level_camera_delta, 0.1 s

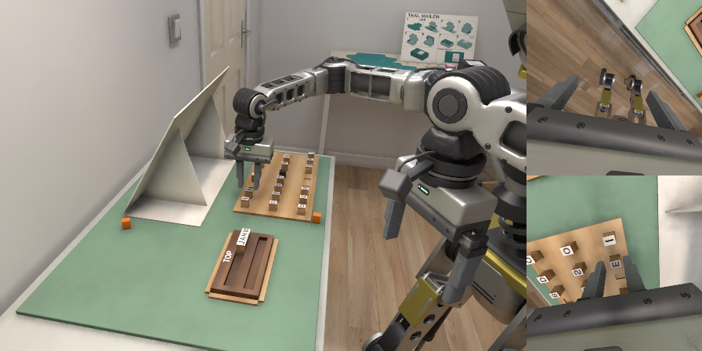R -20 508 853, 0 100 0, -98 0 19, 29. L 209 332 385, 0 100 0, -33 0 95, 110. Base. Camera 570, 2 49 87, 100 -3 0

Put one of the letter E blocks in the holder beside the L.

R500501504500500500500 L500500500 B500500500
